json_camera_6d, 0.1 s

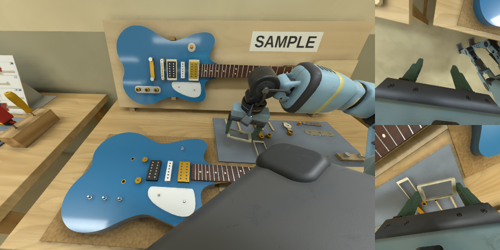R 207 31 491, 0 71 71, -95 -22 22, 88. L -464 257 127, 0 71 70, 100 5 -5, 70. Base. Head -32 45. Camera 1303, 0 -71 -71
{"right": {"position": [0.207, 0.031, 0.491], "rotation": [-0.308, 0.674, -0.672, -0.951, -0.215, 0.221], "gripper": 0.088}, "left": {"position": [-0.464, 0.257, 0.127], "rotation": [0.076, -0.701, 0.709, 0.997, 0.055, -0.053], "gripper": 0.070}, "base": [0.000, 0.000, 0.000], "head": [-0.557, 0.785]}

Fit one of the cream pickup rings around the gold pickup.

{"right": {"position": [0.180, 0.034, 0.474], "rotation": [-0.072, 0.703, -0.707, -0.997, -0.048, 0.054], "gripper": 0.078}, "left": {"position": [-0.465, 0.257, 0.127], "rotation": [0.076, -0.701, 0.709, 0.997, 0.055, -0.053], "gripper": 0.069}, "base": [0.000, 0.000, 0.000], "head": [-0.555, 0.785]}
